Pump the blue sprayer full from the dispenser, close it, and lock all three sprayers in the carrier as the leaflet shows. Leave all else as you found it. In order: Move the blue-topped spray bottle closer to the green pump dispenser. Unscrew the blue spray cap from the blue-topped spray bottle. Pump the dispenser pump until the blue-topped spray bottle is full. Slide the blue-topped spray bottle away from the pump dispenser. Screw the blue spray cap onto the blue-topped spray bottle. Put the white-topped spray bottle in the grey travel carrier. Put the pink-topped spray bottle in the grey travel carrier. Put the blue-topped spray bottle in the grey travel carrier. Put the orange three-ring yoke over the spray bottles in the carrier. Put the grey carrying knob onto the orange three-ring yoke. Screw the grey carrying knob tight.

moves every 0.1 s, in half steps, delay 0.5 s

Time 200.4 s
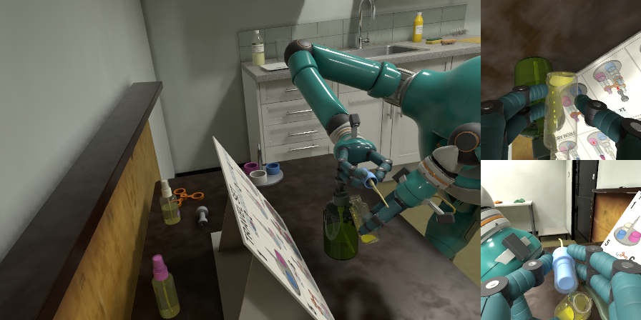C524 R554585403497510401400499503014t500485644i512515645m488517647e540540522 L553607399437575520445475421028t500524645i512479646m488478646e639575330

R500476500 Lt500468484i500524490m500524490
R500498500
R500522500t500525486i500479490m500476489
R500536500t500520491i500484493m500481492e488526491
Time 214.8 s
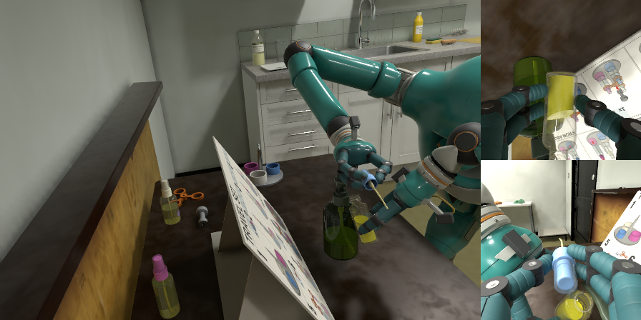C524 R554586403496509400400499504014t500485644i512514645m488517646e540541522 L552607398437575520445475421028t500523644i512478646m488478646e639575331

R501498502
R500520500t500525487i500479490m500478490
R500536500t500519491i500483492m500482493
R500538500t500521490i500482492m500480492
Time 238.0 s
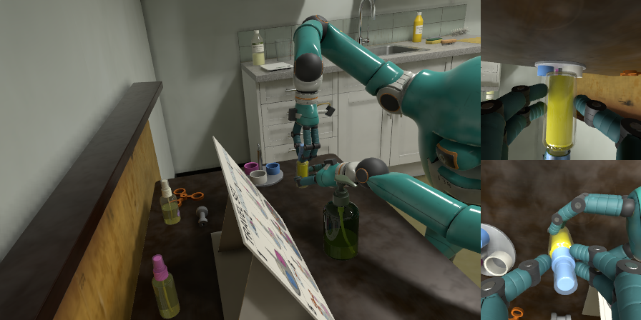C524 R534599475493600502531504405024t500480644i512520645m488522647e556524544 L534614474448535578417501444028t500523644i512478646m488477646e607603367

R497500500504416492500
R497500500506398491500
R496500498504394492500
R498500497504394492500
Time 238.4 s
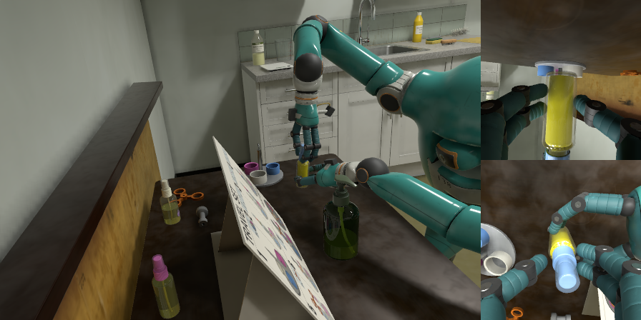C524 R534599475493600502532504405031t500476645i512525647m488524647e556525544 L534614474447535578417501444028t500523644i512478646m488477646e607603367

R499500498504394492500
R499500498503392490500e490510493
R500502497503394490500
R499500496501394492500
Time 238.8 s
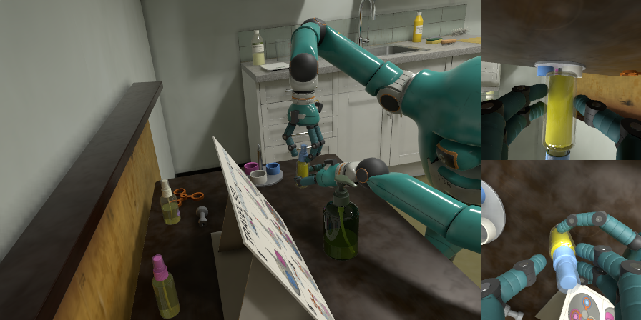C524 R534599474498600501585502448032t500475645i512524647m488524647e555527544 L534615474447535578417501444028t500523644i512478646m488477646e607603367

R499500496502392493500
R500500497502392493500
R503500498502394493500
R503500498501394492500e490506490
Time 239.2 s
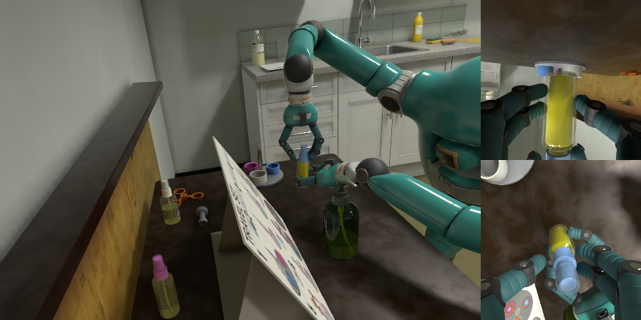C524 R534600474504600502597496523032t500475645i512524647m488524647e553528543 L534615474447535578417501444028t500523644i512478646m488477646e607603367

R500500497501394492500
R502500499501392492500
R503500498501392492500
R504500499500394493500
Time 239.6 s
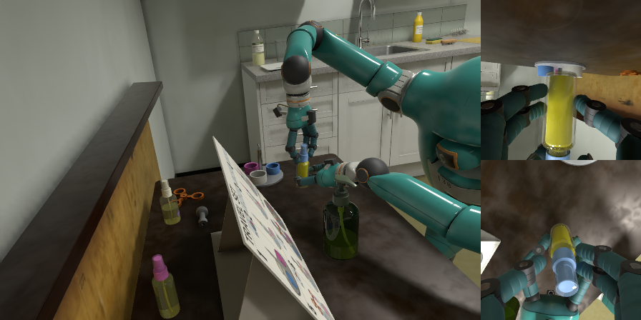C524 R534599474505600507551491585032t500475645i512524647m488524647e552528540 L534615474447535578417501444028t500523644i512478646m488477646e607603367

R503500500500394493500e494512502
R501500502500394493500
R501500502500394493500
R502498503500392493500
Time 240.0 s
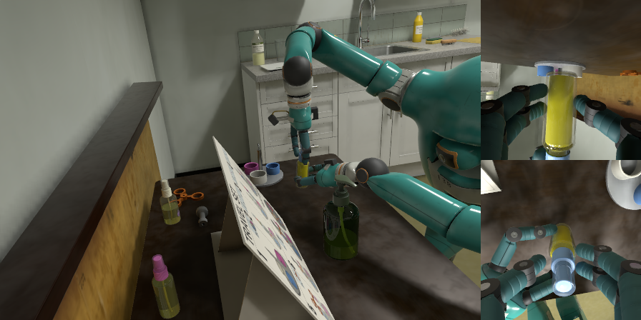C524 R534599473505599511474491596032t500475645i512524647m488524647e550528538 L534615474447535578417501444028t500523644i512478646m488477646e607603367

R502500503500394493500
R501500502500394493500
R501500502500394493500
R500500503500392493500e498516517
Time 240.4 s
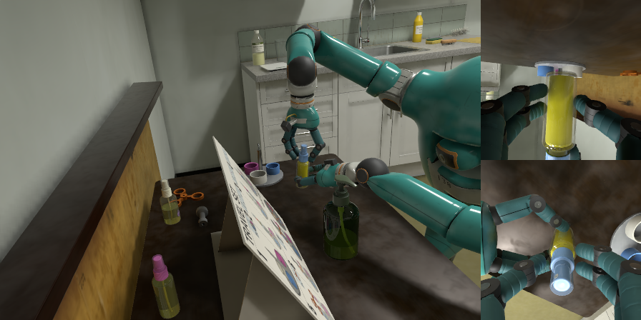C524 R534599473501599512413495549032t500475645i512524647m488524647e549530538 L534615474447535578417501444028t500523644i512478646m488477646e607603367

R500500503500400493500
R500500503499438496500
hold
hold
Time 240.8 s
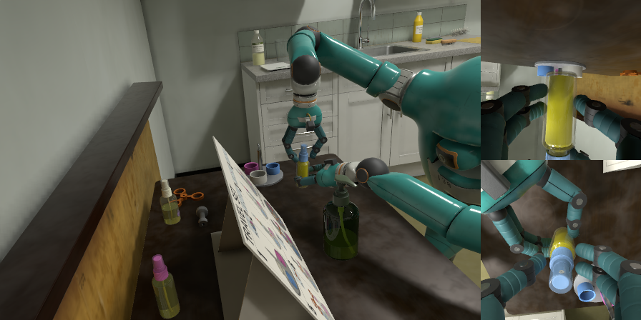C524 R535599474497599510404500474032t500475645i512524647m488524647e550532541 L534615474447535578417501444028t500523644i512478646m488477646e607603367

hold
R502500499504500502500t500502499i500498499m500497499
R502500499505500504500t500507498i500494498m500494498
Rt500507501i500492500m500492500
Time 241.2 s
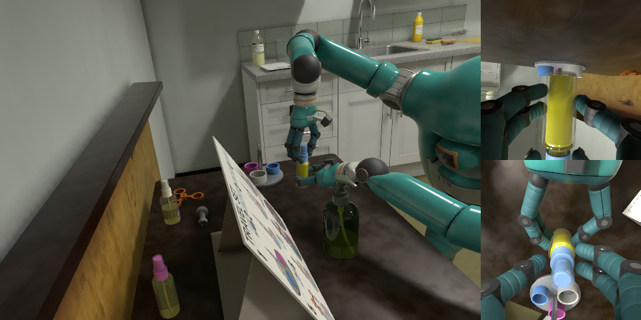C524 R535599474497600507427502432032t500475645i512524647m488524647e549534543 L534615474447535578417501444028t500523644i512478646m488477646e607603367

R500500500501500502500t500509501i500491500m500496500
Rt500502501i500497501m500497501
Rt500499500i500501500m500495500
Rt500508497i500494498m500494498
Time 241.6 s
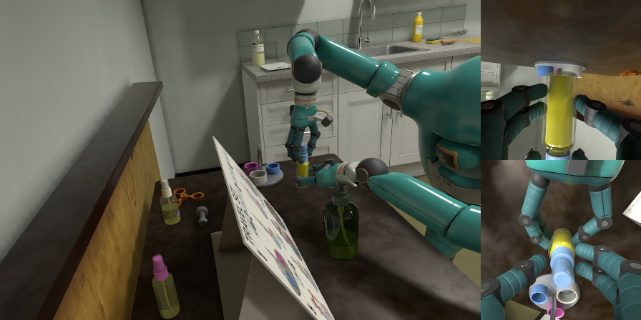C524 R535599474495599509427503432028t500477644i512522646m488522646e549533542 L534615474447535578417501444028t500523644i512478646m488477646e607603367

Rt500521491i500484494m500486494
Rt500525489i500482493m500484493
R500500500498508501500t500522489
R502500499496544505500t500521490
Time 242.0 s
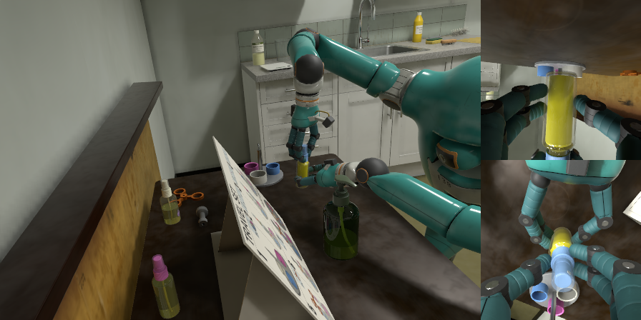C524 R535599474495599510427503432019t500481646i512518647m488517647e549533542 L534615474447535578417501444028t500523644i512478646m488477646e607603367

R500500497495582506500i500484494
R499500498493600508500t500519492i500485495m500486495
R499500498493606510500
R499500498493606510500e500500500
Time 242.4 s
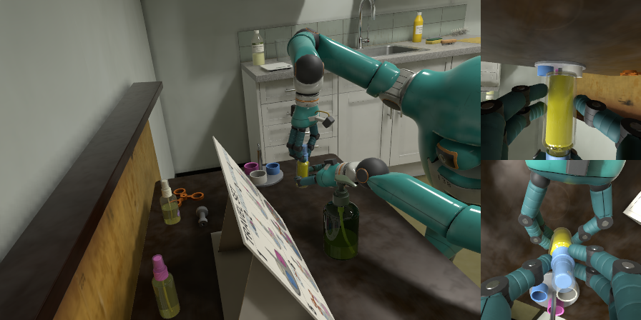C524 R535599474494599509426502433015t500484645i512516646m488516646e549533542 L534615474447535578417501444028t500523644i512478646m488477646e607603367

R499500498493604510500t500520491i500484494m500485494
R499500498493604510500
R499500498493606510500t500521490i500484493m500484493
R500500500492606509500t500523488i500482492m500482492
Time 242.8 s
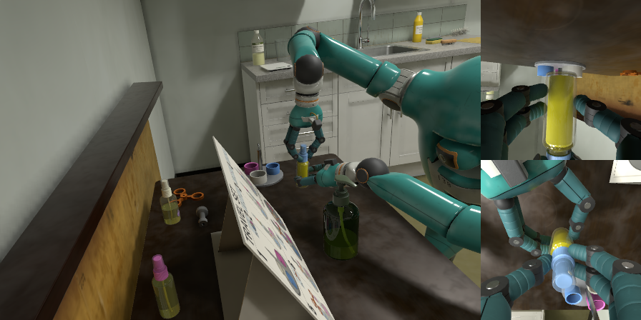C524 R535599474495599509400495495015t500484645i512516646m488516646e550531541 L534615474447535578417501444028t500523644i512478646m488477646e607603367

R498500501493604510500
R498500501493604510500t500524488i500481492e502498499
R497500500493604510500m500481492
R498500501492606509500
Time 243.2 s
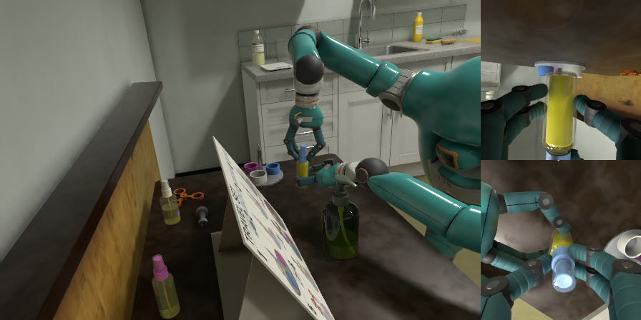C524 R535600474494599509427489567015t500484645i512516646m488516646e550530540 L534614474447535578417501444028t500523644i512478646m488477646e607603367

R498500501492606509500
R498500501494606509500
R500500500494606509500e500496497
R501500502493604510500
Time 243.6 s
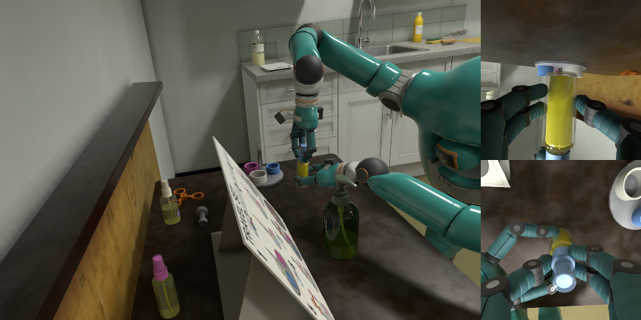C524 R534600474494599509495490599014t500484645i512516646m488516646e551529540 L534615474447535578417501444028t500523644i512478646m488477646e607603367

R500500503493606510500
R500500503493606510500
R501500502493602510500
R501500502493592508500
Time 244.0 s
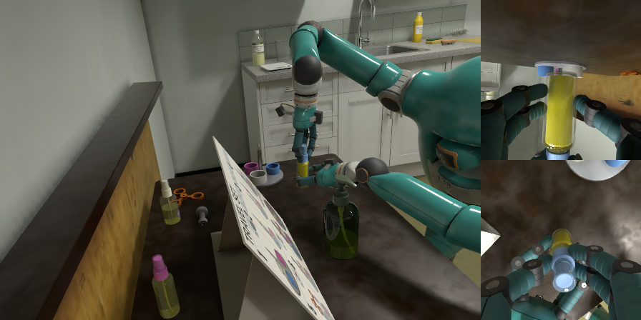C524 R534600474495599510568496574014t500484645i512516646m488516646e552528540 L534614474447535578417501444028t500523644i512478646m488477646e607603367

R501498502495578506500e503498500
R500498500495572506500
R500500500496570508500
R500500500496570508500
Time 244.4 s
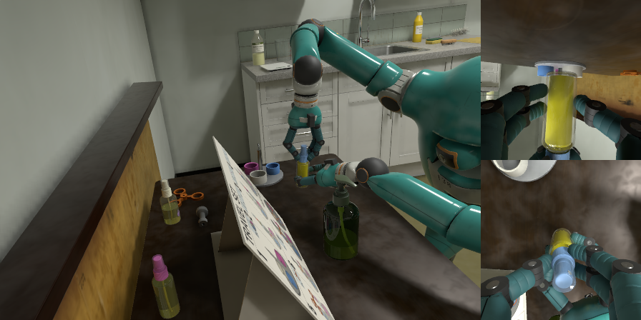C524 R534600474494599509600505505014t500484645i512515646m488516646e553526540 L534615474447535578417501444028t500523644i512478646m488477647e607603367

R501498502495568506500
R501498502495544504500 L499500498502496499500
Ri500485493m500478491
R500500500500504500500
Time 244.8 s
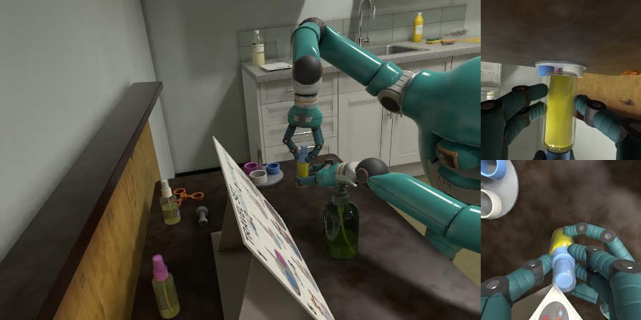C524 R534600474495599510588509453014t500484645i512515646m488516646e554525539 L534614474448535578417500444028t500523644i512479646m488477646e607602367

Rt500523489i500487494m500478491
Rt500517493i500490496m500483494
Rt500506498i500497499m500494498
Rt500499500i500501500m500501500
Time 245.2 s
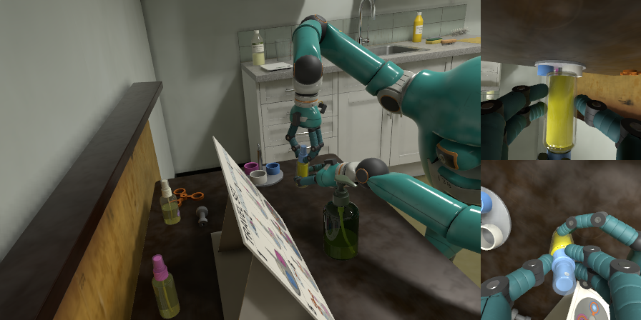C524 R534600475495599509568510428013t500485645i512512645m488518646e555524540 L534614474447534578417501444028t500523645i512479646m488478646e607603367

Rt500498500i500502500m500502500
Rt500497500i500504500m500502500 L501500502498498501500
Rt500496500i500505500m500503500
Rt500491500i500512500m500507499
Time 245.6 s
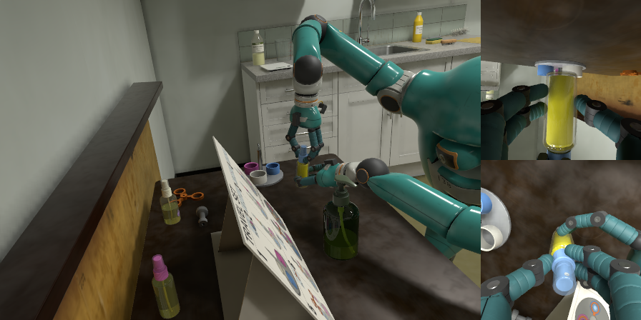C524 R534600475495599509568510428014t500484645i512512646m488518647e555524539 L534614474447534578417501444028t500523645i512479646m488478646e607603367

Ri500514500 L500498500500500500500
Ri500511501m500503500
Ri500504501
R500500500500496500500i500499501
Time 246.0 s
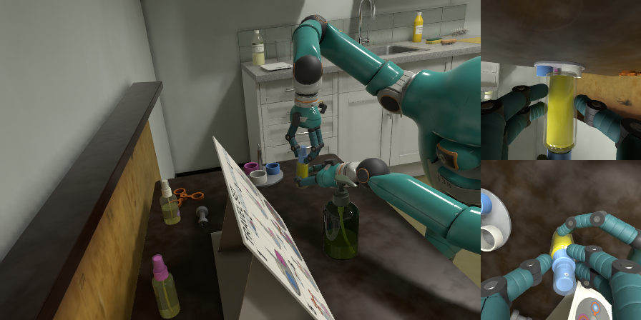C524 R534600475495599509568510427021t500481645i512516646m488522647e555524539 L534615474447535577418501443028t500523645i512479646m488478646e607604367

R500500500503472498500
R499500498504450495500
R499500498502460496500 L500500500500502500500
R500500500
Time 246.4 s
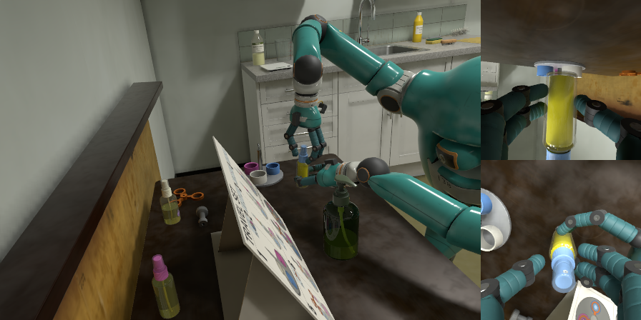C524 R534600474495599509568510427037t500473645i512528646m488527647e555524539 L534614474447535577418501443028t500523645i512479646m488478646e607604367

hold
hold
Rt500502499i500498499m500498499
R499502498502500499500t500509498i500492498m500492498
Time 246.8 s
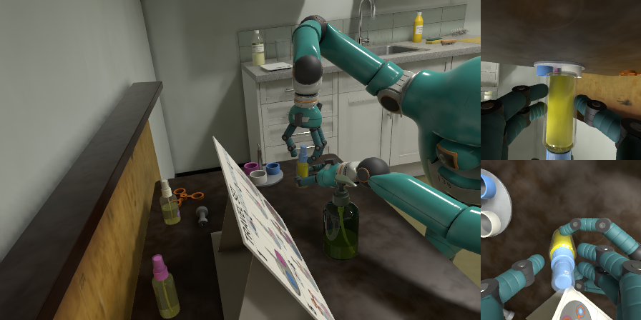C524 R534600474495599509584509446036t500473645i512526647m488526647e554524539 L534615474447535577418501443028t500523645i512479646m488478646e607603367

Rt500507500i500492500m500492500
Rt500510501i500489501m500489501
Rt500504500i500497500m500497500
Rt500517493i500487495m500487495
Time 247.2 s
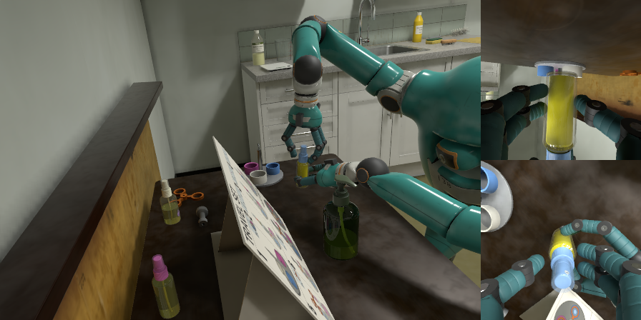C524 R534600474495599509584509447036t500473645i512526647m488526647e554524539 L534615474447535578417501444028t500523645i512479646m488478646e607603367

Rt500527485i500479490m500479490
Rt500529484i500477489m500476489
Rt500528484i500477489m500476489
Ri500477490
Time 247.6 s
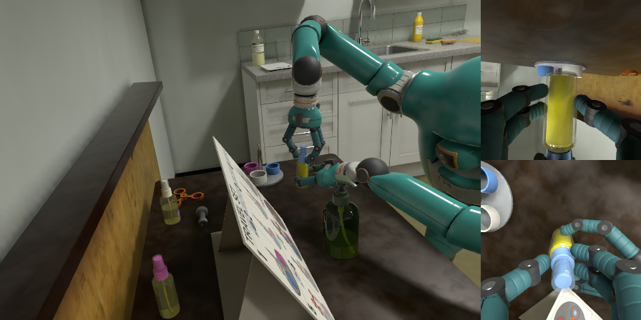C524 R534600474495599510584509447019t500481646i512517647m488518647e554524539 L534615474447535578417501444028t500523645i512479646m488478646e607603367

Rm500476489
hold
Lt500475489i500518494m500520493
Lt500491497i500506498m500507498
